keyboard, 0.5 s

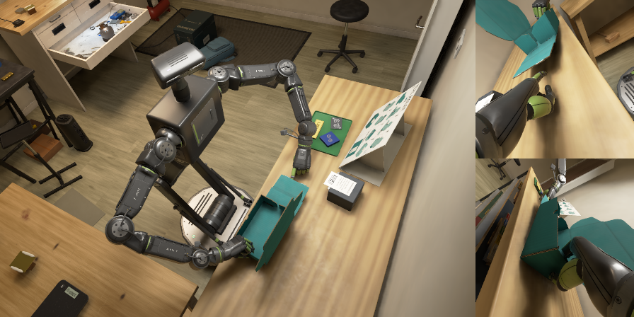R -86 1245 488, 60 80 -6, 60 -41 69, 2, tips 9 30 123, 24 46 124, 7 49 126, -10 44 56, -22 41 51. L 144 1289 875, -2 100 -6, 29 6 96, 0, tips 28 -83 87, 27 -143 97, 5 -40 64, -10 -38 58, -21 -38 54. Base. Camera 2138, -8 79 60, 99 11 0

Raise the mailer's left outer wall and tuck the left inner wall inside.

R> d1 f2 w3 k6 j4 x2 L> a6 f1 s11
